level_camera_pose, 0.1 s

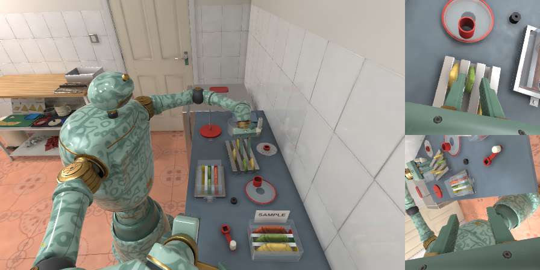R -40 483 261, 12 71 70, -14 71 -69, 46. L 190 685 776, 5 86 -50, -100 1 -7, 25. Base. Camera 790, -2 59 80, 100 4 0
R490621315512571570486571431046 L548671444505586450400501493025 B500500500

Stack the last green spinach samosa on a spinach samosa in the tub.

L547672444505586450400501493025
